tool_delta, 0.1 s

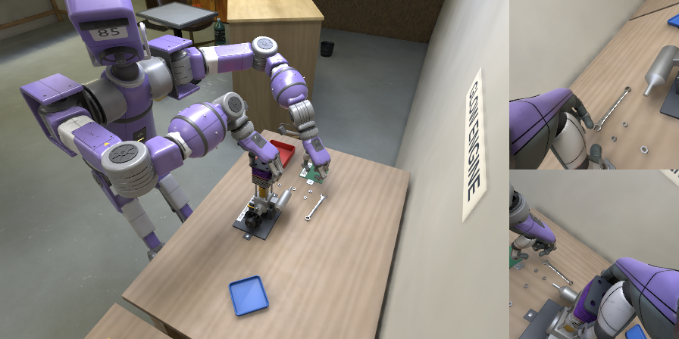R 26 614 659, 0 100 0, 89 0 -47, 50, tips 16 13 124, 21 79 125, 4 79 125, -12 79 122. L 196 733 765, 0 100 0, -57 0 82, 17, tips 16 -23 106, 18 -65 107, 7 -43 74, -10 -40 66. Base. Camera 796, 0 68 74, 100 1 0

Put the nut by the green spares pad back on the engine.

R500500504500500500485t500527494i499485497m501492498r500496500 L500500505500500500496t501496500i500500501m499500501r500500500 B500500500
